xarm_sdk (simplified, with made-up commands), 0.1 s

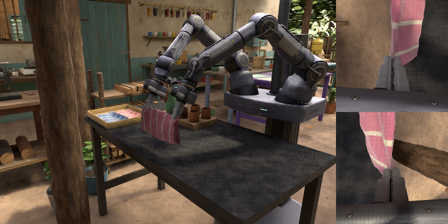R 655 -265 184, 49 -1 -87, 87 -1 49, 2. L 658 -58 185, 49 -1 -87, -87 2 -49, 2. Base. Camera 1287 679 480, -60 -75 -27, -78 63 -1
right.set_servo_cartesian([654.9, -265.0, 184.4, 150.6, 0.1, 89.1])
right.set_gripper_position(16)
left.set_servo_cartesian([658.4, -58.5, 185.2, -150.6, 0.0, -91.3])
left.set_gripper_position(15)
base.move(0.0, 0.0, 0.0)

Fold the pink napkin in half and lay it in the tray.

right.set_servo_cartesian([656.7, -271.1, 185.2, 149.9, 0.0, 89.0])
right.set_gripper_position(0)
left.set_servo_cartesian([660.5, -64.7, 185.4, -149.8, 0.1, -90.8])
left.set_gripper_position(0)
base.move(0.0, 0.1, 0.0)
